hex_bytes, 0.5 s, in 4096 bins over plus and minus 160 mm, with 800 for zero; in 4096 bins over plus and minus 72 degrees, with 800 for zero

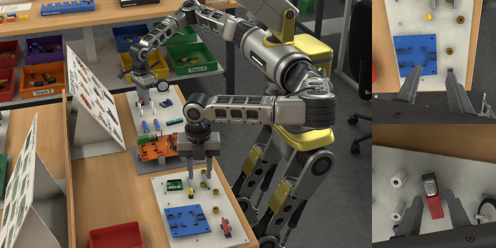R -217 928 1708, 0 100 0, -58 0 82, 35. L 0 798 1031, 0 100 0, 100 0 -2, 38. Base. Camera 948, -2 53 85, 100 5 0

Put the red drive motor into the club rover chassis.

7FE8008057FF7FE7F1FEF800800800800800800A7D800800800
